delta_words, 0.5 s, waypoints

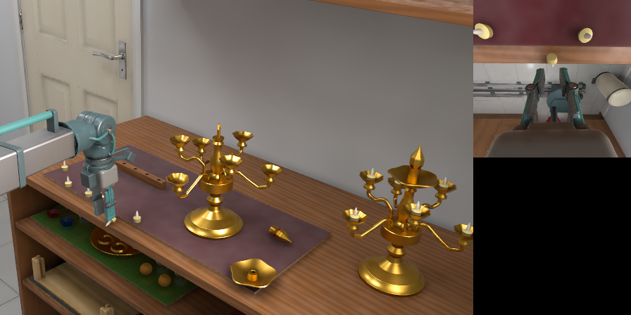R -283 679 1143, 4 100 6, 81 0 -59, 26. Base. Camera 721, 3 41 91, 100 -7 0

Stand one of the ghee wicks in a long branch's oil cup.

R right 2 down 27 ccw 1
